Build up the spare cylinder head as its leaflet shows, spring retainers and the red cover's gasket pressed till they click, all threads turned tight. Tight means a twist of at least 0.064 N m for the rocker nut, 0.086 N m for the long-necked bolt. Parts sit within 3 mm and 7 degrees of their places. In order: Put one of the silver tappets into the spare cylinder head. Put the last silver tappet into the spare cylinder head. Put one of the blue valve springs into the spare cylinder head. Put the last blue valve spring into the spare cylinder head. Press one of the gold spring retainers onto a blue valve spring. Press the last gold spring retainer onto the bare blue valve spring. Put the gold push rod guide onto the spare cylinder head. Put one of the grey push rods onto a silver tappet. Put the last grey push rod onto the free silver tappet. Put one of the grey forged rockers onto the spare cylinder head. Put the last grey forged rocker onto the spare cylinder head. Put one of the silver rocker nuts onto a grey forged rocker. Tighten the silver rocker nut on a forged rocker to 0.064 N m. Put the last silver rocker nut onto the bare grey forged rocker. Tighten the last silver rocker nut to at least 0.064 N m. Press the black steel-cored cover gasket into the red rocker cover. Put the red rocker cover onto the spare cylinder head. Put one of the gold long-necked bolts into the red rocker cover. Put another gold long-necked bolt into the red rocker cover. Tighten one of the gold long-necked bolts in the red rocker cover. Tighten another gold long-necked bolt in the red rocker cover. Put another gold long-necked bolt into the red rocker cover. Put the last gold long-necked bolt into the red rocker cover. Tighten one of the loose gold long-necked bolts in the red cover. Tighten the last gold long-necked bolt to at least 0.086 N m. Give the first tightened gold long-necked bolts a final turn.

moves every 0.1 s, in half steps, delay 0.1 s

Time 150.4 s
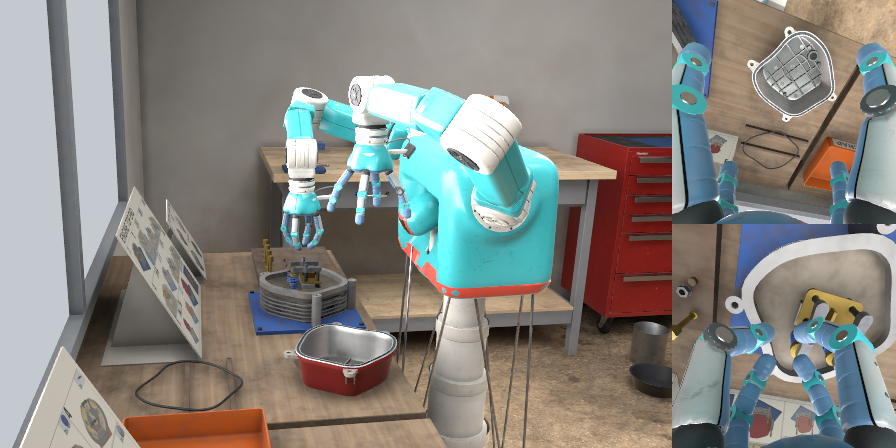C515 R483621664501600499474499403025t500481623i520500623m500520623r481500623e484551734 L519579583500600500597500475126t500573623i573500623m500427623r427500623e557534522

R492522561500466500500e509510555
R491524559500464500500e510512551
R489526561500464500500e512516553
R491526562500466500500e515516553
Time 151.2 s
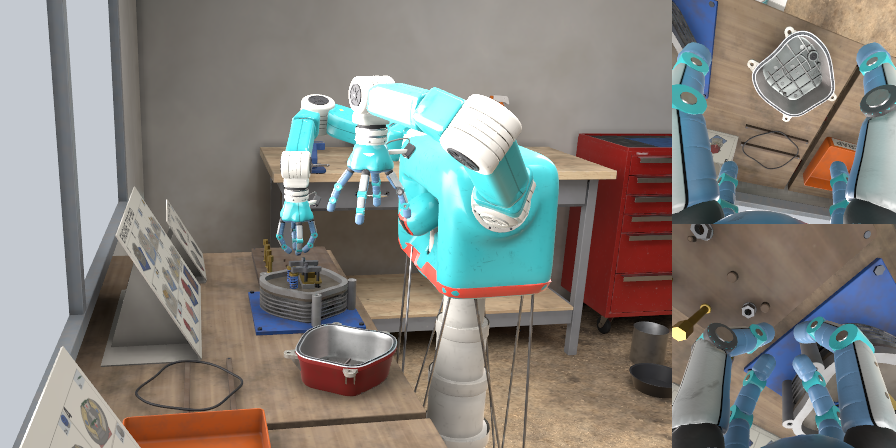C515 R478633691501600500528500404025t500481623i520500623m500520623r481500623e490557758 L519579583500600500597500475126t500573623i573500623m500427623r427500623e557534522

R492524561500466500500
R491524562500464500500
R489524561499464501500
R491524559499464501500e528502537
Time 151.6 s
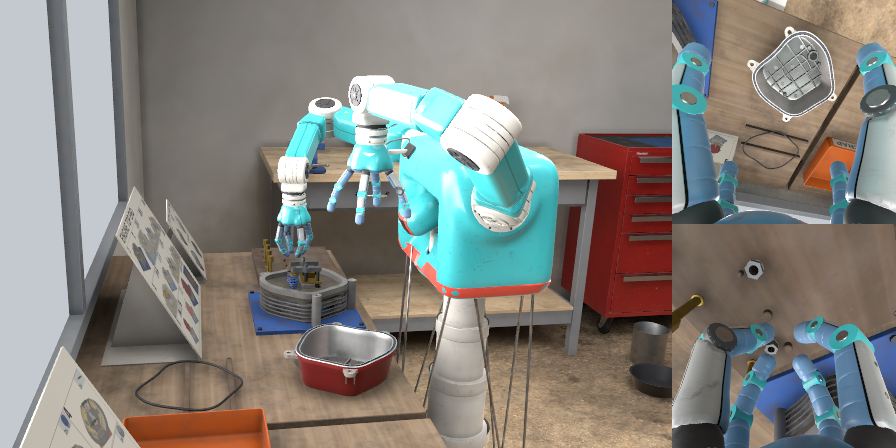C515 R476639704500600500552499415025t500481623i520500623m500520623r481500623e497560769 L519579583500600500597500475126t500573623i573500623m500427623r427500623e557534522

R492524555500466500500
R492524549500470500500
R495518532500480500500
R498506513
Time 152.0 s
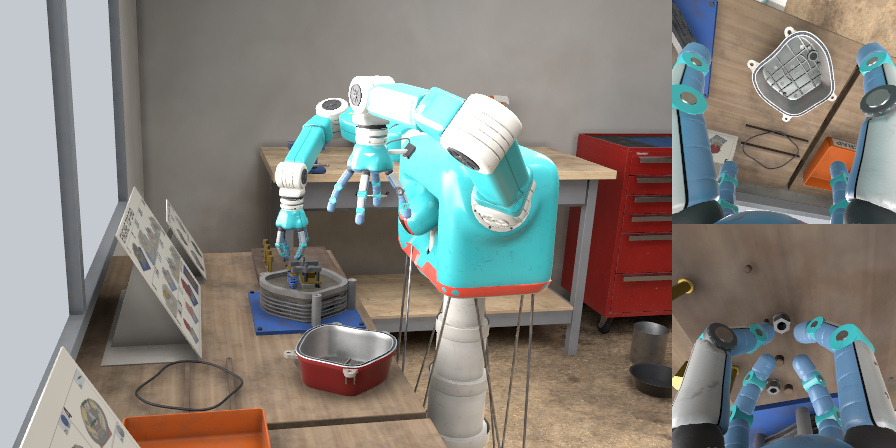C515 R474645715501600500569499428025t500481623i520500623m500520623r481500623e501561774 L519579583500600500597500475126t500573623i573500623m500427623r427500623e557534522

hold
hold
hold
R501500501
R501504501
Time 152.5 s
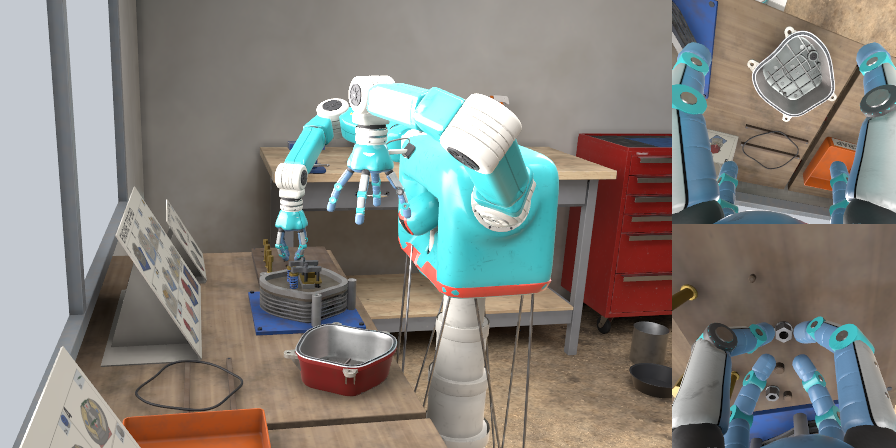C515 R474645715500600500570500428025t500481623i520500623m500520623r481500623e501561774 L519579583500600500597500475126t500573623i573500623m500427623r427500623e557534522

R501508499500502500500
R501508499500504500500
R501508501
R501508501
